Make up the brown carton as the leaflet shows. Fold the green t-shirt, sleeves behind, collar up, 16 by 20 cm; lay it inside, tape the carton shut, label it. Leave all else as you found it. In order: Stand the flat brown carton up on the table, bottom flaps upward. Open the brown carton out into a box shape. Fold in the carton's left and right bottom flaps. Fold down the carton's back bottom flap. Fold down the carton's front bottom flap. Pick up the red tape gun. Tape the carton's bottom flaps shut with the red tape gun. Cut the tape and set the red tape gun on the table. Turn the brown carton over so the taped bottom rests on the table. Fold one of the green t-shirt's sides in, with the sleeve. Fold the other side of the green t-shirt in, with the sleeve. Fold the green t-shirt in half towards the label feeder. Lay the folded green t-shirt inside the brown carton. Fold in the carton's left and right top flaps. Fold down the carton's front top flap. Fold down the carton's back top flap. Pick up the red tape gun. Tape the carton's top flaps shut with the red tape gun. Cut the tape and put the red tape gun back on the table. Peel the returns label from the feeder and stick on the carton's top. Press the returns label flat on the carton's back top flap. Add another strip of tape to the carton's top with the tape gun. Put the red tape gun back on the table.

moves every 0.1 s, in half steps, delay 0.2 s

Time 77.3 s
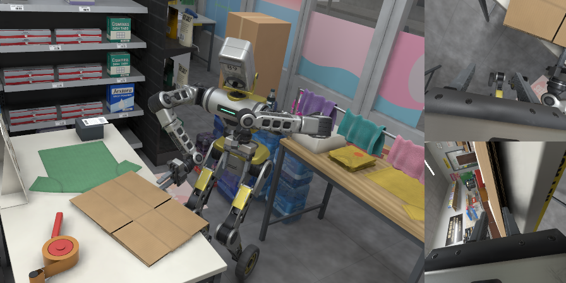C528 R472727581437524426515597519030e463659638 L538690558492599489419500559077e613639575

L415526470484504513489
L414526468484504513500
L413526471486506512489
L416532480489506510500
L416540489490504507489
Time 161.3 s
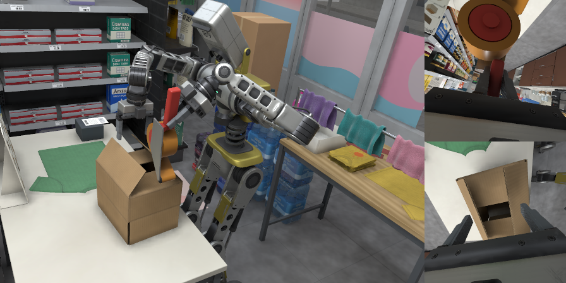C528 R449659553496600497580505560098e450608627 L481618502432564464559517421022e582615514

hold
R496530500
R494558501499500503491
R496550500
R498526501500500500491
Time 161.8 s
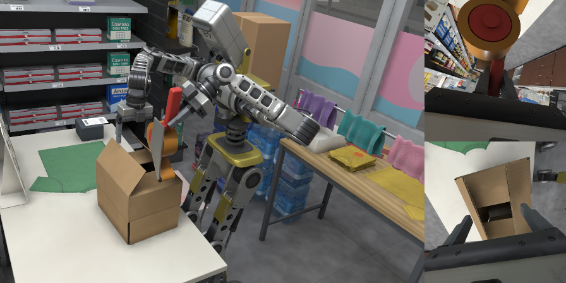C528 R449665553495600497580506560089e449611628 L481618502432564464559517421022e582615514

R501516502
R501516502500500500490
R500516500
R500516500500500500490
R500516500
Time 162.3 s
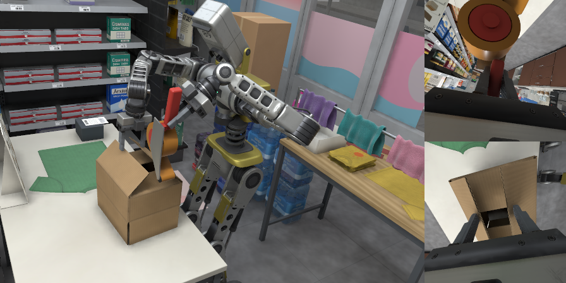C528 R448671554495600497580506560070e448614628 L481617502432564464559517421022e582615514

R500516500500500500493
R498516501
R498518501500500500492
R501520502
R501520502502500499495
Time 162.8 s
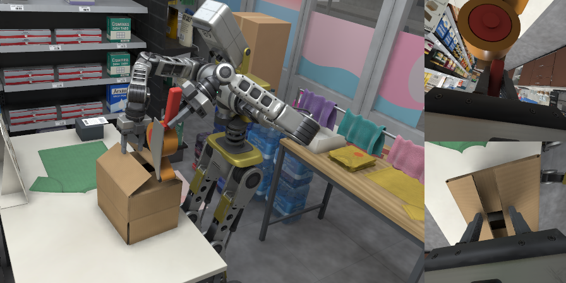C528 R448674553495600496580506560045e448615627 L481617502432564464559517421022e582615514

R500520500
R500520500500500500495
R500522500
R500522500500500500497
R501524502
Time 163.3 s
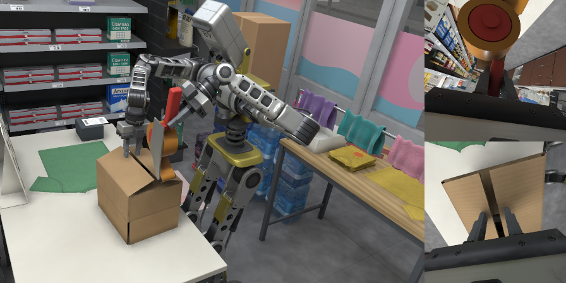C528 R448678553495600496580506560035e447617627 L481617502432564464559517421022e582615514

R501526502
R500528500
R500526500
R501518502
R501512502502500499497
